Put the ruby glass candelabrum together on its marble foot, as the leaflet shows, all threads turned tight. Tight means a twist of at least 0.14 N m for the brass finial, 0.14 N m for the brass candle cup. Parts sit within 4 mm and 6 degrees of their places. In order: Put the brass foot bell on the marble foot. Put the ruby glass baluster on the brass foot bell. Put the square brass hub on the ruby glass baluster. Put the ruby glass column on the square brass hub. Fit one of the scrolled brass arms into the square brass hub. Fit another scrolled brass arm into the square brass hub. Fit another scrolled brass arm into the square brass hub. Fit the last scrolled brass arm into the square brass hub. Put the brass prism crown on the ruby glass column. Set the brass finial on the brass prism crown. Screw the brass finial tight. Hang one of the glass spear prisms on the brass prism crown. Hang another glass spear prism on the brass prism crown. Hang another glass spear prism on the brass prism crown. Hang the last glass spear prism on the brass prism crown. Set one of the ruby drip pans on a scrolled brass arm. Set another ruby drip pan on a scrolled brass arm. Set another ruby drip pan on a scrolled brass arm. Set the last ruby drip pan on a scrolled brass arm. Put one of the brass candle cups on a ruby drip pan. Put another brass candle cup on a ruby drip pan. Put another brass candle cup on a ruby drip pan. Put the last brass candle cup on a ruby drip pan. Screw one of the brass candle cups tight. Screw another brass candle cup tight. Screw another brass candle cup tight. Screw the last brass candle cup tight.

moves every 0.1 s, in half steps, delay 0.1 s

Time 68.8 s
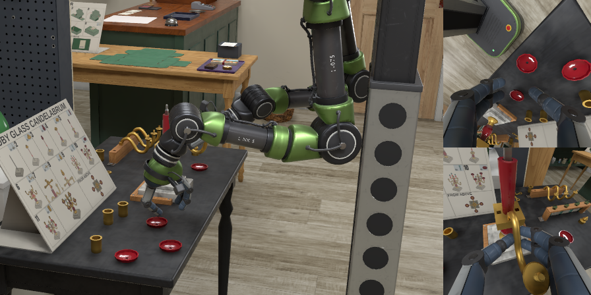C518 R480647698431557545544484588005t500489645i512511646m488511647e600608734 L471658613511592538412527460037t500528645i512473647m488473647e566612611

Rt500498500i500502500m500502500
Rt500497500i500503500m500503500
Rt500496500i500504500m500504500
Rt500492500i500507500m500507500
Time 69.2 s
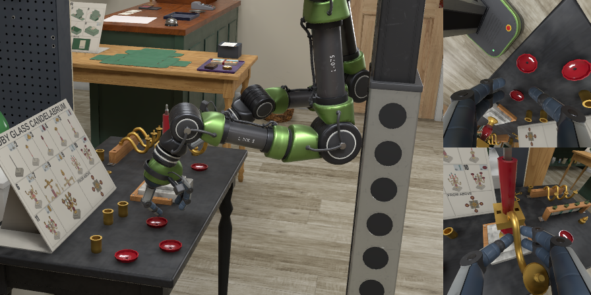C518 R480647698431557545544483588012t500485645i512514647m488514647e600608734 L471658613511592538412527460037t500528645i512473647m488473647e566612611

hold
hold
hold
R502496500i500501500
R502480500
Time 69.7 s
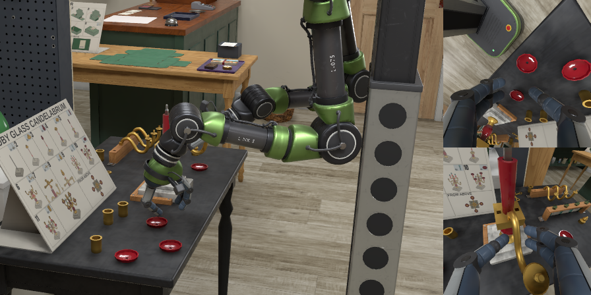C518 R480647698431557545544483588024t500478645i512520647m488520647e600608734 L471658613511592538412527460037t500528645i512473647m488473647e566612611

R500460500
R500440502
R498432509500498500500
R489436535498496498500
